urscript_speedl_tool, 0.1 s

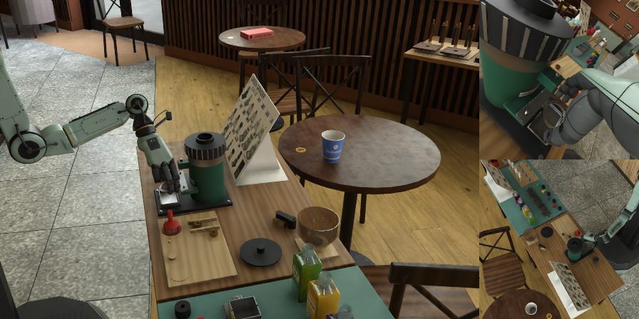R -241 798 1290, 8 100 3, 47 -1 -88, 75, tips 19 9 149, 30 103 150, 8 102 150, -13 48 80. Base. Camera 1680, 0 49 87, 100 1 0

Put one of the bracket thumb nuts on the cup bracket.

speedl(in_tool([0.006, 0.001, -0.070, 0.00, 0.00, 0.00]), a=5)
rq_move(90)
set_thumb([0.000, 0.000, 0.000])
set_index([0.000, 0.000, 0.000])
set_middle([0.000, 0.000, 0.000])
set_ring([0.000, 0.000, 0.000])
set_base([0.000, 0.000, 0.00])
